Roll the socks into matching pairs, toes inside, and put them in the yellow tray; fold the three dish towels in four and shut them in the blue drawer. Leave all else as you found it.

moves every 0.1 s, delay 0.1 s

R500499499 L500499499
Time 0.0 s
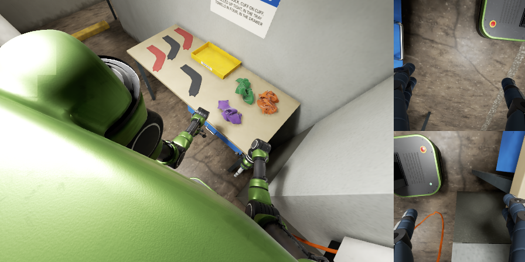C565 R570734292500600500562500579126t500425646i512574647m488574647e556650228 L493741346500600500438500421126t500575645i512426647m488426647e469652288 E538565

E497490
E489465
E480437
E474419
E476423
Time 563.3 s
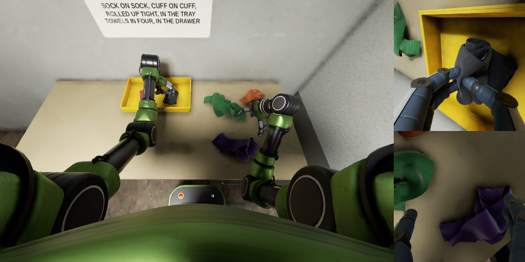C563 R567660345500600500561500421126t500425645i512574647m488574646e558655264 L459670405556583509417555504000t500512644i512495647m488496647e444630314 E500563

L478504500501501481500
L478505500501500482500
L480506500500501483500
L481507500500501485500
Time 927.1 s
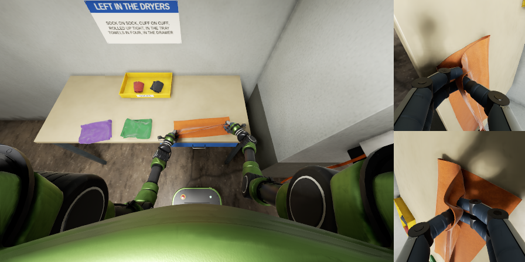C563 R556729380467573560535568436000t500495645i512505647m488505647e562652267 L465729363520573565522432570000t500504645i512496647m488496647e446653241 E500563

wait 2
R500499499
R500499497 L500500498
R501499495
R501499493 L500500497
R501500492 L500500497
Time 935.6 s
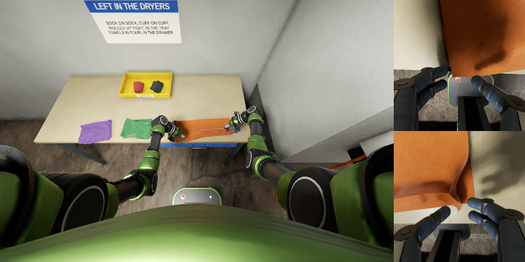C563 R562726369489599500599511500026t500478645i512521646m488521646e567643290 L467730354501600500600499495035t500527645i512474646m488474646e447651271 E500563

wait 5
L499500499
hold
hold
hold
R500501499
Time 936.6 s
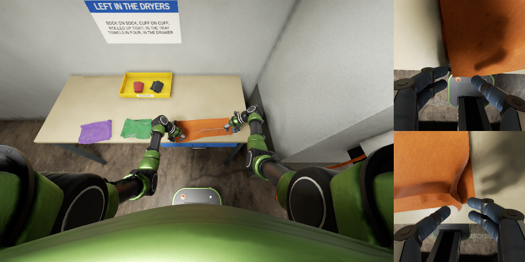C563 R562726370489599500599511500026t500478645i512521646m488521646e567643290 L467730354500600500600499495035t500527645i512474646m488474646e447651272 E500563

R500503499
R500505498
R499507498500500499500
R499508498
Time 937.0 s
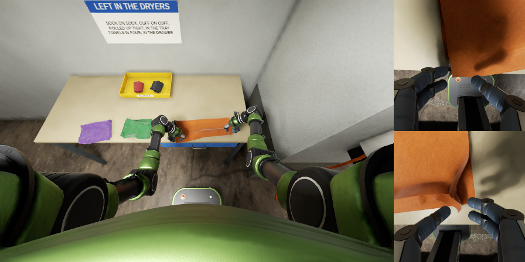C563 R562727370489599500599511500026t500478645i512521646m488521646e567643290 L467730354500600500600499495035t500527645i512474646m488474646e447651272 E500563

R499509498
R499509498500500498500
R499510498
R499509499
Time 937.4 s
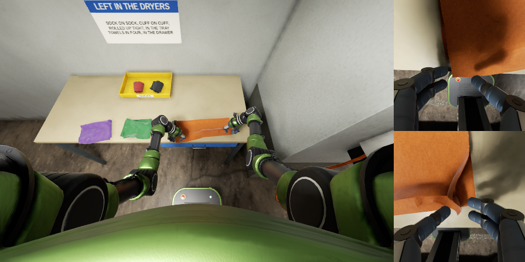C563 R562730369490600500600510500026t500478645i512521646m488521646e567643291 L467730354500600500600500495035t500527645i512474646m488474646e447651272 E500563

R499509498
R499507499501500499500
R499506498
R500503499500500499500
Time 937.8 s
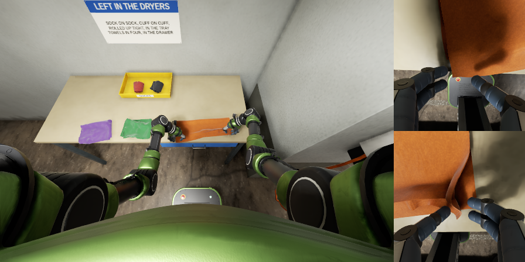C563 R562733369491600500600509500026t500478645i512521646m488521646e567642292 L467730354500600500600500495035t500527645i512474646m488474646e447651271 E500563

hold
hold
hold
hold
R499499499t500505500i500496500m500495500
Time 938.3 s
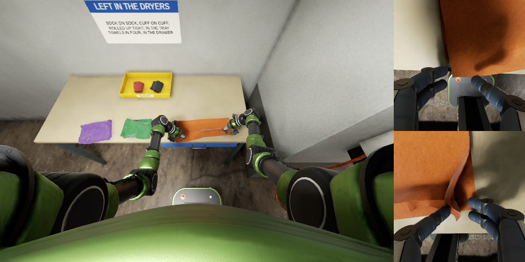C563 R562734369492600500600508500026t500478645i512521646m488521646e567642293 L467730354500600500600499495035t500527645i512474646m488474646e447651272 E500563

R498499499
R497500499t500505500i500496500m500495500
R497500499t500505500i500496500m500495500
R497500498t500505500i500496500m500495500
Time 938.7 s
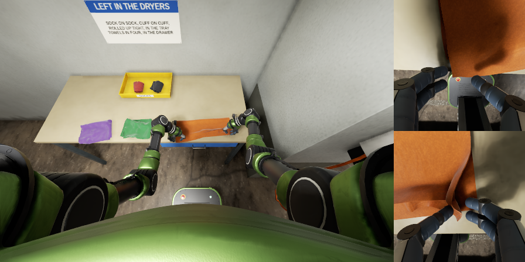C563 R561734369492600500600508499017t500483645i512517646m488516647e567642293 L467730354500600500600500495035t500527645i512474646m488474646e447651272 E500563

R497499499t500505500i500496500m500495500
R497499499t500505500i500496500m500495500
R497499499t500505500i500496500m500495500
R497499499t500505500i500496500m500495500
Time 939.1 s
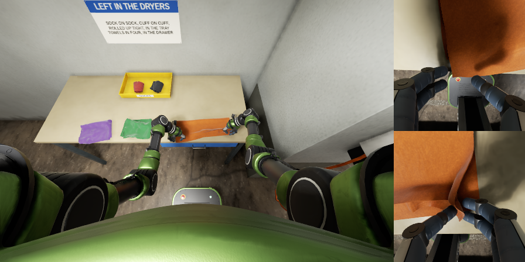C563 R560734369492600500600508499006t500489646i512513646m488511647e566642293 L467730354500600500600499495035t500527645i512474646m488474646e447651272 E500563

R497500499t500505500i500496500m500495500
R497500499t500505500i500496500m500495500
Rt500505500i500495500m500495500
R498499499t500505500i500495500m500494500
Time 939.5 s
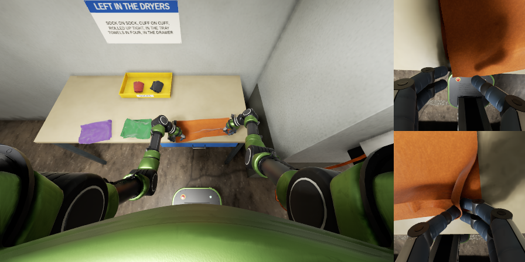C563 R560734369492600500600508499000t500494646i512509647m488506647e566642293 L467730354500600500600499495035t500527645i512474646m488474646e447651272 E500563

Ri500495500m500494499
Rt500502499i500493500
Ri500492499m500495498
Rt500513494i500491496m500489495
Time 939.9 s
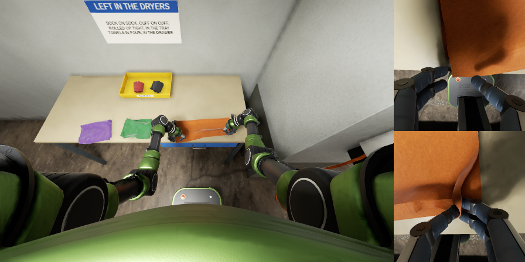C563 R559734369492600500600508499000t500493647i512507648m488505648e566642293 L467730354500600500600499495035t500527645i512474646m488474646e447651272 E500563

Rt500522488i500486491m500483491
Rt500528483i500481488m500478488
hold
Ri500481490
Rt500525485
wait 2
L500501501500498500500
L499503502500496500500
L499505503500493500500
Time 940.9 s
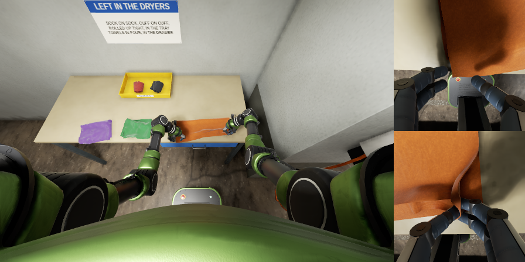C563 R559734369492600500600508499000t500496646i512505647m488503647e566642293 L467730354500600500600500495035t500527645i512474646m488474646e447651272 E500563

L498507503500491500500
L499508502500492500500
L499509501500493500500
L500508500
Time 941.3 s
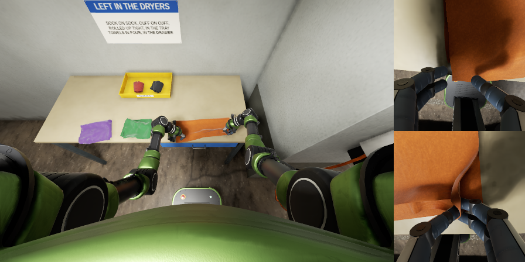C563 R559734369492600500600508499000t500496646i512505647m488503647e566642293 L467732355500600499600500503035t500527645i512474646m488474646e447651272 E500563

L500508499501497501500
L500506499
L500504499
L500502499500500500500
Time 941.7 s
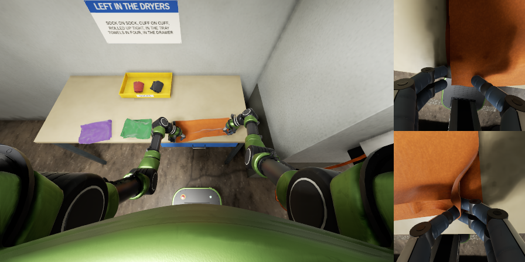C563 R559734369492600500600508499000t500496646i512505647m488503647e566642293 L467735355500600500600500507035t500527645i512474646m488474646e447651272 E500563

hold
hold
Lt500501501
L499501499
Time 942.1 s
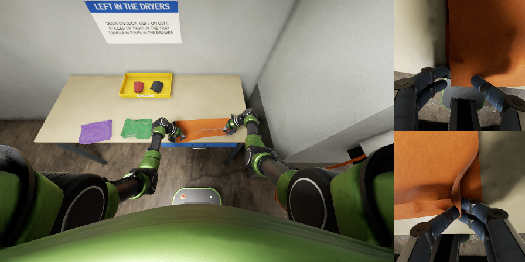C563 R559734369492600500600508499000t500496646i512505647m488503647e566642293 L467735356500600500600500507035t500526645i512474646m488474646e447651273 E500563

hold
Lt500497500i500504500m500504500
L500502499t500495500i500505500
L501502499m500505500
L501501499500500500500t500495500i500505500m500504500
L502501498t500496500i500505500m500504500
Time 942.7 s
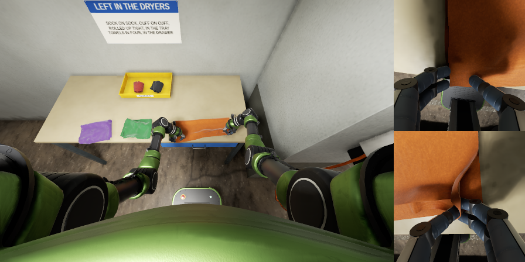C563 R559734369492600500600508499000t500496646i512505647m488503647e566642293 L467735356500600500600500507027t500523645i512479646m488478646e447651273 E500563

L502501498500500499500t500496500m500504500
Lt500496500i500505500m500504500
L502501498t500496500i500505500m500505500
Lt500496500m500505500
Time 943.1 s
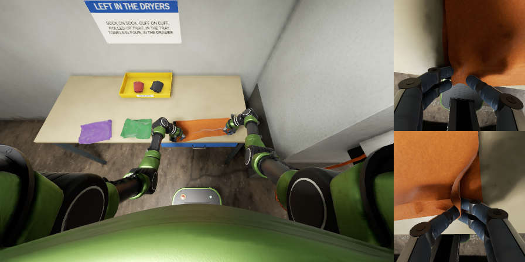C563 R559734369492600500600508499000t500496646i512505647m488503647e566642293 L468735356501600500600499507018t500518645i512484646m488483646e447651273 E500563

L502501499t500496500i500505500m500505500
L502501499500500499500t500496500i500505500m500505500
Lt500496500i500505500m500505500
L501501499t500496501i500505500m500505500
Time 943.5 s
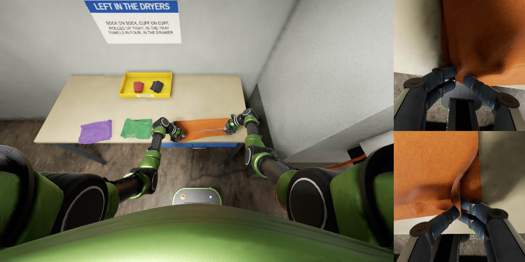C563 R559734369492600500600508499000t500496646i512505647m488503647e566642293 L469735356502600500600498507008t500514645i512489647m488488647e447650273 E500563

L501501499t500496501i500505500m500505500
L502501499500500499500t500496500i500505500m500505500
Lt500495500i500506500m500505500
L501501498t500495500i500506500m500505500
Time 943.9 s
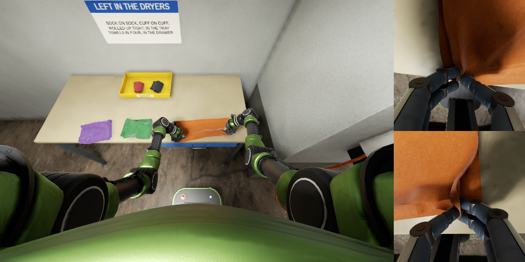C563 R559734369492600500600508499000t500496646i512505647m488503647e566642293 L469735356503600500600497507000t500509645i512494647m488493647e447650273 E500563

L501501498t500495500i500506499m500506499
Lt500495498i500506498m500506498
Lt500485493i500513494m500513494
Lt500477487i500520489m500519490
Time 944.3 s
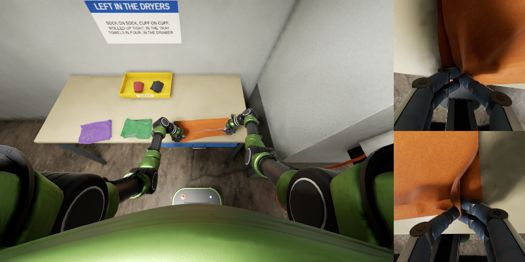C563 R559734369492600500600508499000t500496646i512505647m488503647e566642293 L470735356503600500600497507000t500508646i512495648m488495647e447650273 E500563

Lt500477486i500521489m500519490
Lm500517491
hold
Lt500481489
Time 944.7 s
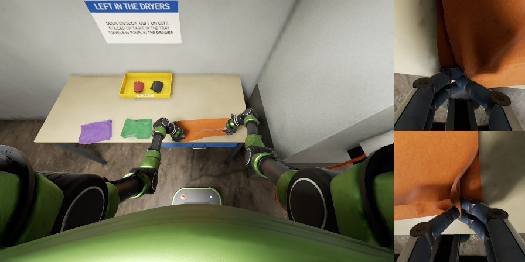C563 R559734369492600500600508499000t500496646i512505647m488503647e566642293 L470735356503600500600497507000t500503643i512497647m488500646e447650273 E500563

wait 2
L499498499t500485491i500515491m500512493
L499494499t500500498i500500497m500497498
L499491499t500516501i500485500m500481501
L500489499t500519502i500479500m500475501
L500489499t500520503
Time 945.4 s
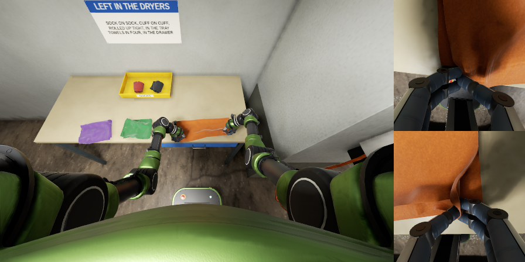C563 R559734369492600500600508499000t500496646i512505647m488503647e566642293 L470734356503600500600497507001t500510643i512491646m488491645e447651272 E500563

L500489499t500513502i500486501
L500489499i500493500
L500489499t500503500
Li500499500
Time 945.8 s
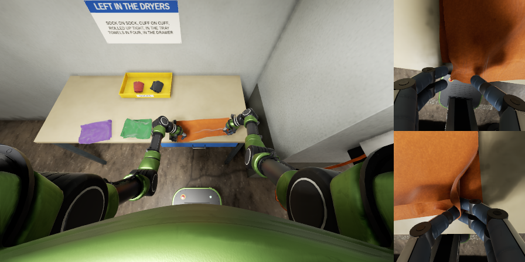C563 R559734369492600500600508499000t500496646i512505647m488503647e566642293 L470731356503600500600497507035t500526646i512475647m488474646e447651271 E500563

hold
hold
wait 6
L499501500
L499503500500500501500
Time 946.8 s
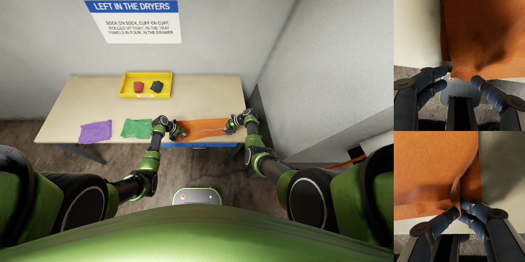C563 R559734369492600500600508499000t500496646i512505647m488503647e566642293 L470729356503600500600497507036t500527646i512474647m488474646e447651271 E500563

L499506501
L500507501500500502500
L500508501500500503500
L500509500500500503500
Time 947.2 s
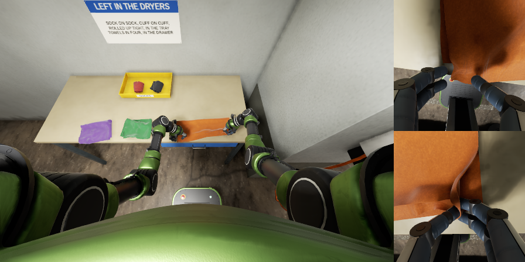C563 R559734369492600500600508499000t500496646i512505647m488503647e566642293 L469731356502600500600498507036t500527646i512474647m488474646e447651272 E500563

L500509500500500503500
L500509500
L500508499
L500507499
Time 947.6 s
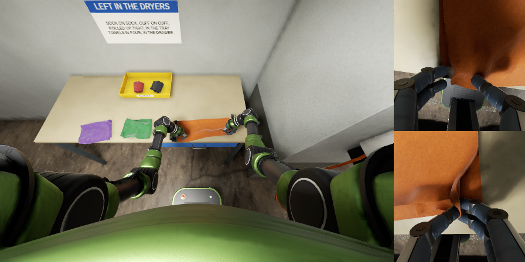C563 R559734369492600500600508499000t500496646i512505647m488503647e566642293 L469734356499600500600501507036t500527646i512474647m488474646e448650273 E500563

L500505499
L500504499
hold
hold
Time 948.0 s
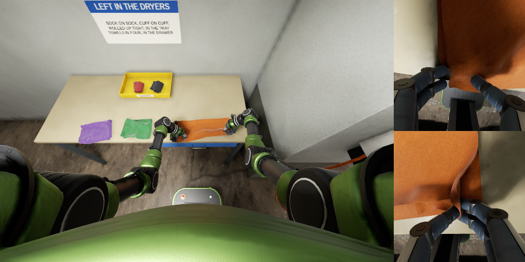C563 R559734369492600500600508499000t500496646i512505647m488503647e566642293 L470735357499600500600501507035t500526645i512474647m488474646e448650274 E500563

Lt500502500
Lt500502501
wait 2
Lt500496500i500505500m500505500
L500503499
L500503499500500500500i500505500
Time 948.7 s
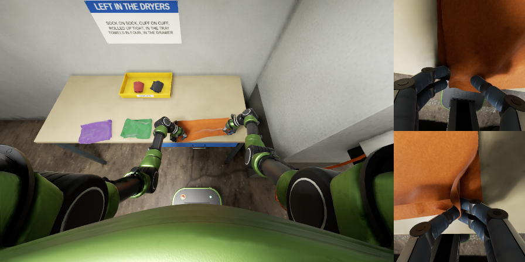C563 R559734370492600500600508499000t500496646i512505647m488503647e566642294 L470735357499600500600501507032t500525645i512476647m488476646e448650274 E500563

L501503498t500496500i500505500m500504500
Li500504500m500504500
L501502498t500497500i500504500m500504500
L501502498500500499500t500497500i500504500m500504500
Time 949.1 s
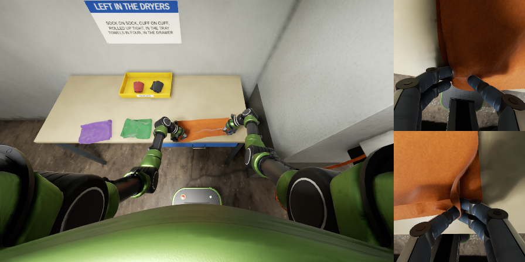C563 R559734369492600500600508499000t500496646i512505647m488503647e566642293 L470735357500600500600500507023t500521645i512481646m488481646e448650274 E500563

L501502498t500497501i500504500m500504500
L501502498t500497501i500504501m500504500
L501502498t500497501i500503501m500505500
L501502498t500496500i500504500m500505500
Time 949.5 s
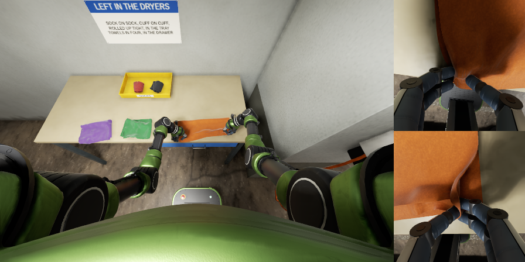C563 R559734369492600500600508499000t500496646i512505647m488503647e566642293 L470735357501600500600499507015t500518645i512486646m488485646e448650274 E500563

L501502498500500499500t500496500i500505500m500505500
L501502498t500496500i500505500m500505500
L501502498t500496500i500504500m500505500
Lt500496500i500504500m500505500
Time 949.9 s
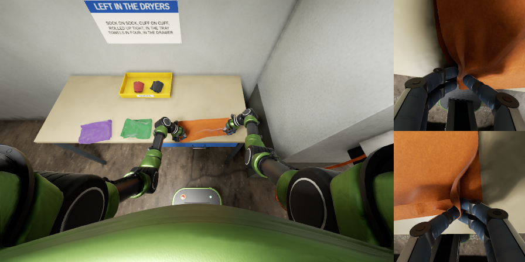C563 R559734369492600500600508499000t500496646i512505647m488503647e566642293 L471735357502600501600498507006t500514645i512491646m488490647e448650274 E500563

Lt500496500i500504500m500505500
Lt500496501i500504501m500505500
Lt500501500i500504500m500506499
Li500506500m500507499
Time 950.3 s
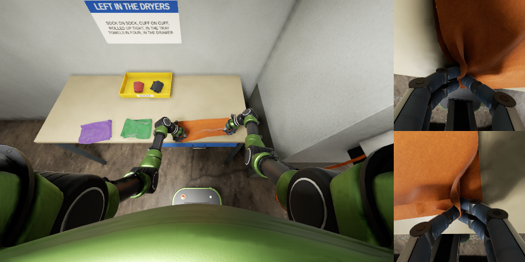C563 R559734369492600500600508499000t500496646i512505647m488503647e566642293 L471735357502600501600498507001t500512646i512493647m488493648e448650274 E500563

Lt500497499i500502499m500503499
Lt500488496i500507497m500508496
Lt500479491i500513493m500514492
Lt500475487i500517491m500518490
Li500517491
